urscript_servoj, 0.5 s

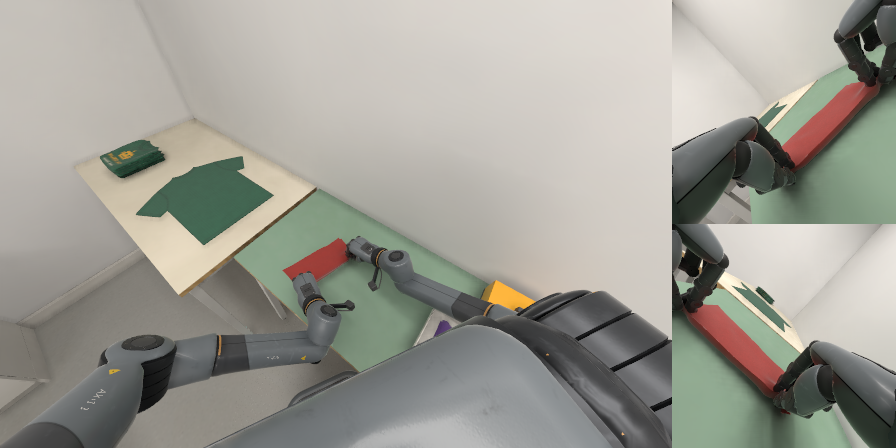R joints -9 42 -31 87 -56 0 87, 502 -237 27, 37 9 -92, 84 38 38, 0, tips 15 39 124, 24 53 126, 6 50 125, -14 43 56. L joints 43 15 -106 83 -15 -88 123, 449 -49 23, 38 9 -92, -92 -9 -39, 0, tips 16 -37 125, 24 -51 125, 6 -51 125, -14 -43 57. Torso joints 770. Base. Camera 122 -28 739, 59 -23 -78, -36 -93 0
servoj([-0.1586, 0.7383, -0.5387, 1.5216, -0.9784, -0.0039, 1.5180]) # right
rq_move(255) # right
set_thumb([0.015, 0.039, 0.124]) # right
set_index([0.024, 0.053, 0.126]) # right
set_middle([0.006, 0.050, 0.125]) # right
set_ring([-0.014, 0.043, 0.056]) # right
servoj([0.7497, 0.2663, -1.8571, 1.4413, -0.2635, -1.5273, 2.1450]) # left
rq_move(255) # left
set_thumb([0.016, -0.037, 0.125]) # left
set_index([0.024, -0.051, 0.125]) # left
set_middle([0.006, -0.051, 0.125]) # left
set_ring([-0.014, -0.043, 0.057]) # left
set_torso([0.770])
set_base([0.000, 0.000, 0.0000])

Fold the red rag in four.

servoj([-0.1721, 0.7508, -0.5357, 1.5402, -0.9756, -0.0076, 1.5192]) # right
rq_move(242) # right
set_thumb([0.017, 0.033, 0.123]) # right
set_index([0.025, 0.063, 0.125]) # right
set_middle([0.006, 0.062, 0.125]) # right
set_ring([-0.014, 0.041, 0.064]) # right
servoj([0.7479, 0.2726, -1.8552, 1.4603, -0.2649, -1.5403, 2.1377]) # left
rq_move(248) # left
set_thumb([0.017, -0.033, 0.123]) # left
set_index([0.025, -0.057, 0.123]) # left
set_middle([0.006, -0.062, 0.124]) # left
set_ring([-0.014, -0.042, 0.064]) # left
set_base([0.000, 0.000, 0.0002])
